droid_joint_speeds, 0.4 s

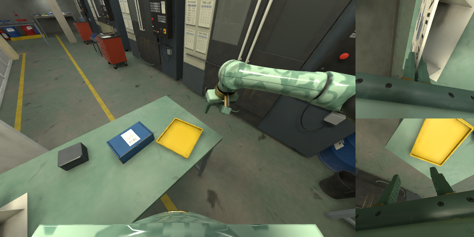R joints 93 38 -94 101 104 -93 85, 510 -166 354, 29 3 -96, -12 99 -1, 60. L joints 113 130 -123 105 80 -110 -119, 53 693 234, -33 38 -87, 57 -65 -50, 3. Torso joints 533. Base. Head 0 46. Camera 100 1 722, 69 0 -72, 0 -100 0

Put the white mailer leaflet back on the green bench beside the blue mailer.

[0.00, 0.00, 0.00, -0.01, 0.00, 0.00, 0.00, 0.45, -0.23, -0.26, 0.20, 0.26, 0.66, -0.52, 0.93, 0.99, 0.000, 0.000, 0.000, 0.000, 0.00, 0.00]
